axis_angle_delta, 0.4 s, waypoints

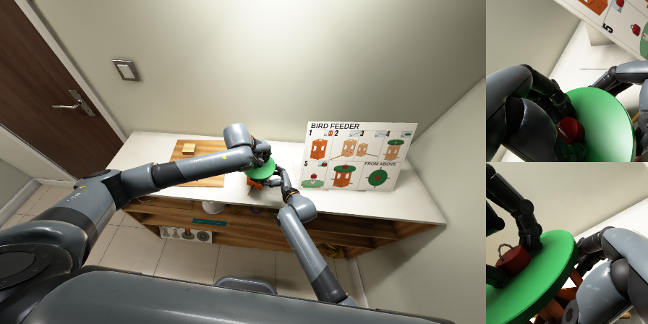R 548 -33 81, 37 84 -39, 92 -40 0, 65, tips 17 5 124, 27 87 125, 6 88 124, -16 82 121. L 559 -4 148, -1 -1 -100, -81 59 0, 34, tips 16 -23 123, 26 -73 124, 6 -73 124, -13 -41 65. Head 7 52. Camera 124 10 691, 62 8 -78, 12 -99 0

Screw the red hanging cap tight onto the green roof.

right position: 0.0 0.0 -0.2; rotation: -0.09 0.99 -0.12 0.2; gripper: 5.0; thumb: 0.0 1.9 -0.1; index: 0.1 -1.0 0.0; middle: 0.0 -0.8 -0.1; ring: 0.0 -0.3 0.0
left position: 0.4 -0.2 -0.2; rotation: 0.01 0.00 1.00 47.2; gripper: 3.9; thumb: 0.0 0.6 0.0; index: 0.0 -0.3 0.0; middle: 0.0 -0.3 0.0; ring: 0.0 0.0 0.2
